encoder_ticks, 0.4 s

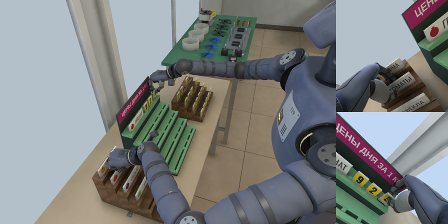R joints 40 48 -35 99 26 -66 37, 649 -340 1054, 25 -12 -96, 96 -8 26, 1, tips 15 38 124, 23 54 125, 6 54 125, -10 43 56, -22 42 51. L joints 69 30 -87 86 26 -53 69, 677 95 982, 24 -4 -97, -96 13 -24, 18, tips 15 -30 124, 24 -63 125, 6 -64 126, -10 -40 66, -22 -39 60. Torso joints 804. Base. Camera 333 587 1729, 20 -74 -64, -97 -23 -4
2508,2594,1645,3170,2339,1293,2471,1,15,38,124,23,54,125,6,54,125,-10,43,56,-22,42,51,2834,2391,1058,3022,2339,1450,2829,18,15,-30,124,24,-63,125,6,-64,126,-10,-40,66,-22,-39,60,804,0,0,2048

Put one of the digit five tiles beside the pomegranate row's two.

2498,2590,1643,3158,2330,1311,2473,0,17,56,117,21,45,121,5,45,120,-11,43,56,-21,41,51,2835,2391,1058,3022,2338,1449,2829,18,15,-30,124,24,-63,125,6,-64,126,-10,-40,65,-21,-39,60,804,0,0,2048
